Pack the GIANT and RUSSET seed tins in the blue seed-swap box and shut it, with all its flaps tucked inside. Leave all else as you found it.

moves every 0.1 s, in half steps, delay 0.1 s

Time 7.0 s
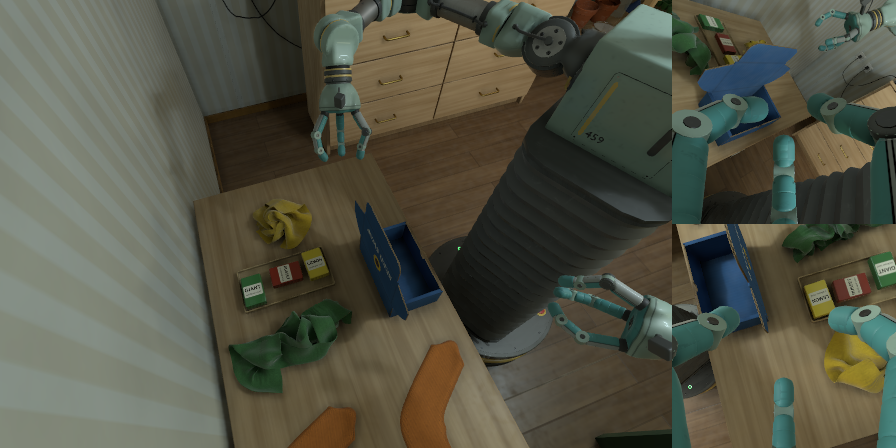C558 R498656399505576436414536537074t500455647i539523646m461523647e541610491 L587639306421526555494407535028t500527646i517490645m483490645e701640266

R467544482469522480500 L502508492548488492500t500501502i508496503m492496503
R465546480469524482500 L502508492548490494500t500501502
R465546476471524481500 L500506494548490494500m492495503
R464548472471524481500 L500506494548490494500
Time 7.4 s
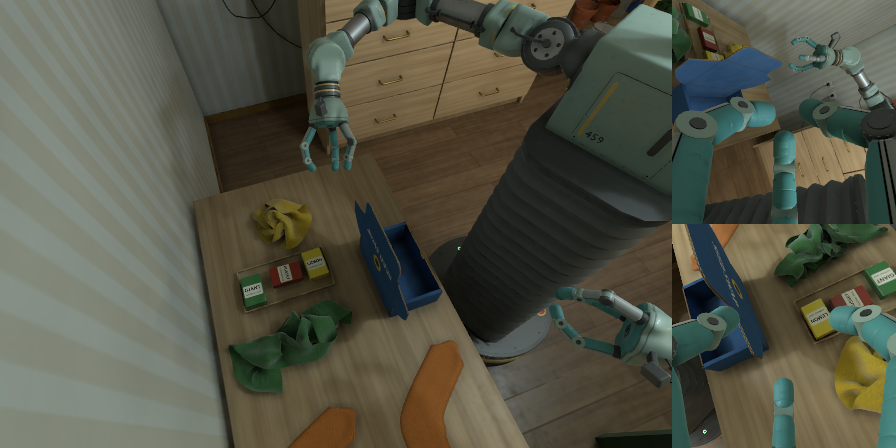C558 R492663396504563422424553539075t500455647i539523646m461523647e539614490 L586640304418515556487401507024t500522646i517491645m483491645e704646269

R464548468473524481500 L500506492548488492500i501499501
R464550466473526481500 L500506492548488492500
R466548466473528481500 L500506492548488492500
R468546466473530483500 L500506494548488494500
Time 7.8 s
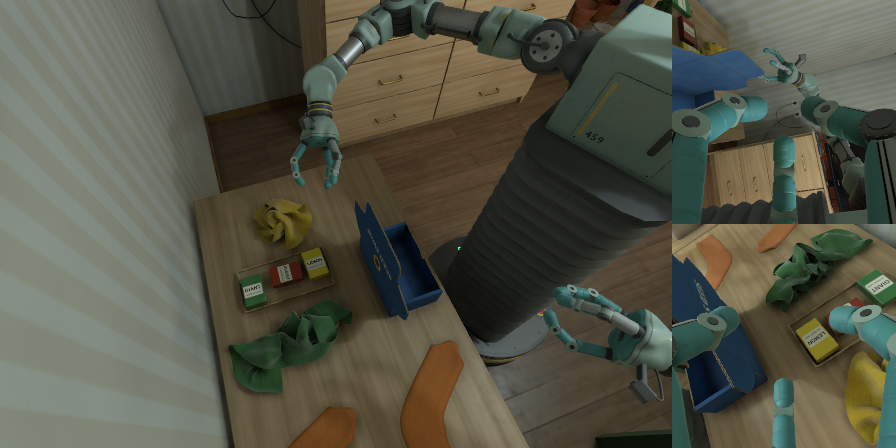C558 R485672390499550413436567539075t500455647i540523646m461523647e537623486 L586641303415503553483404479030t500523647i520489647m480489646e705651272

R468544468475530485500 L498506492548488494500
R470542469477532487500 L498506494548490494500
R470538471479534487500 L498506492548490492500
R474536471481536487500 L498506492548490492500
